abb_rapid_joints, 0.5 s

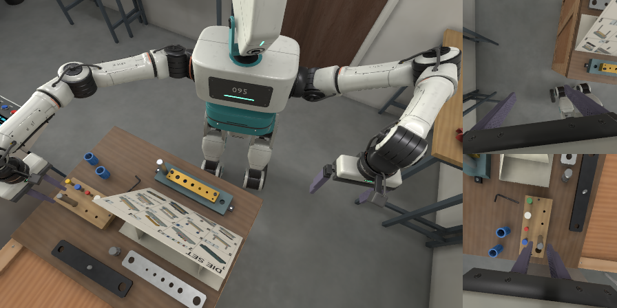R joints 104 54 -104 47 -82 94 -82, 538 -538 148, 0 0 -100, 96 -28 0, 37. L joints -21 131 37 99 -52 92 -149, 407 330 298, 0 0 -100, 0 -100 0, 128. Torso joints 286. Base. Camera 678 58 910, -47 -6 -88, -19 98 4
T_ROB_R: MoveAbsJ [103.9,53.7,-104.1,46.8,-82.0,93.7,-81.5], vmax, fine, tool0;
T_ROB_R: g_MoveTo 37.0;
T_ROB_L: MoveAbsJ [-21.2,130.7,36.9,99.2,-51.5,92.1,-149.5], vmax, fine, tool0;
T_ROB_L: g_MoveTo 128.0;
Set_torso [286.0];
Set_base [0.0,0.0,0.0];

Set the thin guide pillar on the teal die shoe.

T_ROB_R: MoveAbsJ [100.0,54.5,-103.9,47.7,-81.8,89.6,-81.3], vmax, fine, tool0;
Set_base [-0.2,0.0,0.0];
